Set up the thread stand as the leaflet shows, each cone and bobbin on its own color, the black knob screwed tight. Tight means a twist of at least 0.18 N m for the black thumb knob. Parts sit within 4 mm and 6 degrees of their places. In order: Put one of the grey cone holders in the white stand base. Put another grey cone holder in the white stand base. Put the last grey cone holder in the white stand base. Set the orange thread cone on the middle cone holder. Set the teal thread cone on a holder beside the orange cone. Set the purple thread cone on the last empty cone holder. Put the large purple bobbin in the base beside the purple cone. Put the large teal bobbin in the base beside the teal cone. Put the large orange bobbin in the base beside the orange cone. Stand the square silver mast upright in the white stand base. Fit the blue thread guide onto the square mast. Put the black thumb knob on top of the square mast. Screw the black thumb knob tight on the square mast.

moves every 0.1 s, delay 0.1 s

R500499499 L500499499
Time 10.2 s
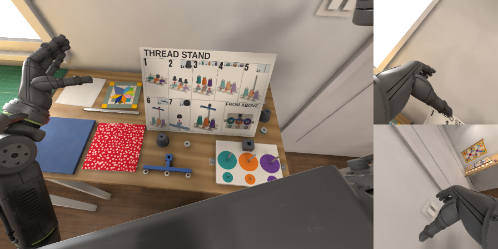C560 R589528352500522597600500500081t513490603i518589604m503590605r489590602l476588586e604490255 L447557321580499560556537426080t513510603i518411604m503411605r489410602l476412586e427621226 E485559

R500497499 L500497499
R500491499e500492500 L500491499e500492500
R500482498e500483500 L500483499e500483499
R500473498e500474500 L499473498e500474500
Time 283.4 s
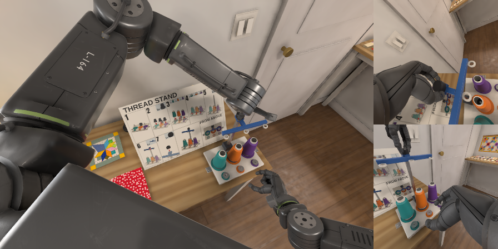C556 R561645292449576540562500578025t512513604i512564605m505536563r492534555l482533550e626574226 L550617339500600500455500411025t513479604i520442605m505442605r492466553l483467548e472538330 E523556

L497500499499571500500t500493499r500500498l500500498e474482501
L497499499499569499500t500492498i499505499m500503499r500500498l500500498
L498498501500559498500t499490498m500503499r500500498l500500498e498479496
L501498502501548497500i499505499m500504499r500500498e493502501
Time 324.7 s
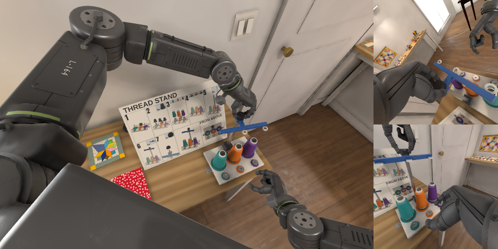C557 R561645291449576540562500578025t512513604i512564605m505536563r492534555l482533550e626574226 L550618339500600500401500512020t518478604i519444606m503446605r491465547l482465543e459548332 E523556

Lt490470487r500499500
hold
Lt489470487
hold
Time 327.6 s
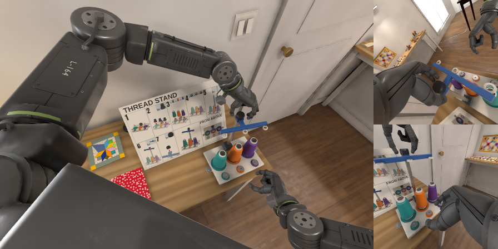C556 R561645291449576540562500578025t512513604i512564605m505536563r492534555l482533550e626574227 L550618339500600500401500513042t513488605i520434606m505433605r492466556l482467550e459548332 E523556

Ll500500501
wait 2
Lt500495500i500505500m500505500
hold
L498499499500495500500t500495500i500506500m500505500
L498499499500489500500t500495500i500506500m500505500
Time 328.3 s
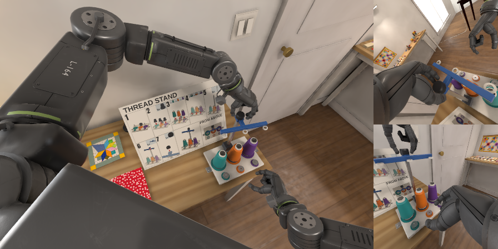C556 R561645291449576540562500578025t512513604i512564605m505536563r492534555l482533550e626574227 L550618339500600500401500513034t513485605i520438606m505438605r492466556l482467550e459548332 E523556

L498499499501484500500t500495500i500506500m500505500e506479499
L499499498500482500500t500495500i500506500m500505500
L499499498500481500500t500494500m500505500
L499499499500482500500t500501499i500497499m500497499
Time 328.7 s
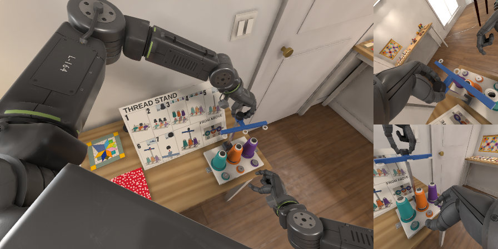C556 R561646291449576540562500578025t512513604i512564605m505536563r492534555l482533550e626574227 L550618339500600500400500498025t512481605i520443606m505443606r492466556l482467550e460544332 E523556

L499499499500486499500t500507499i500489499m500490499
Lt500509499i500487499m500487499
Li500491499m500492500
Lt500503500i500498500m500498500
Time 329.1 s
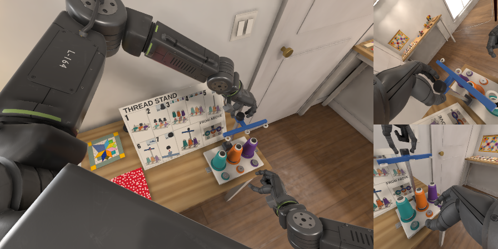C556 R561646292449576540562500578025t512513604i512564605m505536563r492534555l482533550e626574227 L550618339500600500401500483044t512488604i520432605m505432605r492466556l482467550e461539332 E523556

hold
Lt500499500
Li500501500
Li500501500
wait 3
L499500497
L500500496500500501500t500497500i500503500m500502500
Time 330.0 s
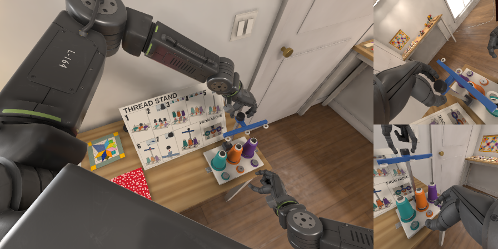C556 R561646291449576540562500578025t512513604i512564605m505536563r492534555l482533550e626574227 L550618339501600500401501483042t512488604i520433605m505433605r492466556l482467550e462539332 E523556

Lt500495500i500505500m500504500
Li500505500m500504500
L499499498t500496500i500505500m500504500
Lt500496500i500505500m500504500
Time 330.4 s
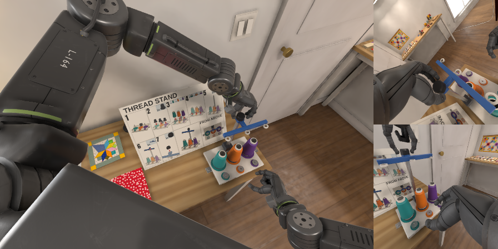C556 R561646292449576540562500578025t512513604i512564605m505536563r492534555l482533550e626574227 L551618339500600500401500483034t512484604i520438605m505437605r492466556l482467550e462539331 E523556

Lt500496500i500505500m500504500
Lt500496500i500505500m500504500
Lt500496500i500505500m500504500
Lt500501500i499500500m500504500
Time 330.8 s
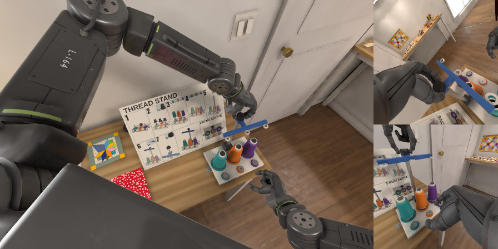C556 R561646291449576540562500578025t512513604i512564605m505536563r492534555l482533550e626574227 L551618338500600500401500483026t512481605i520443606m505442605r492466556l482467550e462538331 E523556

Li500499500m500504501
Lm500504501
Lt501494499i500504499m500500499
Lt501488498i499506499m500501498r500500498l500500498
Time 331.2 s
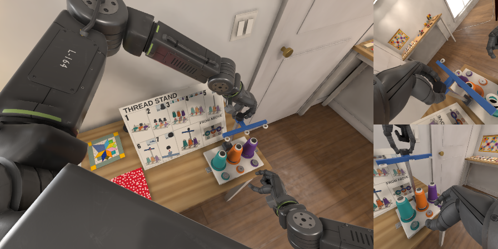C556 R561646292449576540562500578025t512513604i512564605m505536563r492534555l482533550e626574227 L551618338500600500401500483027t512483605i520442606m505445606r492466556l482467550e462538331 E523556

Lt501491499i500505499m500500499
Lt500493499m500502499r500500497
L499499499500497500500t500493499i499505499m500503499l501500498
L498500500500493500500t500492499i499506499m500504499r500500498
